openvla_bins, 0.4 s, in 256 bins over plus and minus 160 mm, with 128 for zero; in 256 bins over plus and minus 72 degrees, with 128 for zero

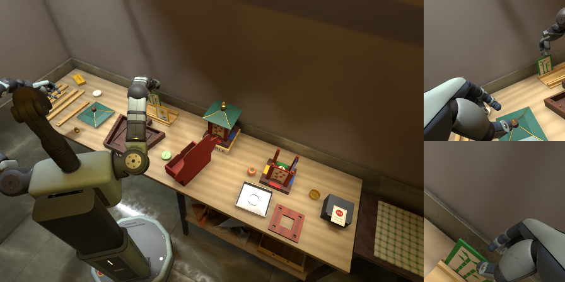R -364 -311 1557, -25 48 84, 44 -72 54, 11, tips 13 23 104, 12 56 105, 5 37 62, -8 34 56. L -801 -240 1306, 47 53 70, -30 84 -45, 10, tips 12 -23 104, 13 -56 105, 6 -36 62, -8 -34 55. Base. Camera 1204, 3 -61 -79

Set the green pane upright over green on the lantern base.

127 138 145 128 128 128 34 128 128 128 128 128 128 128 128 128 128 128 128 128 128 128 128 128 128 32 128 128 128 128 128 128 128 128 128 128 128 128 128 128 128
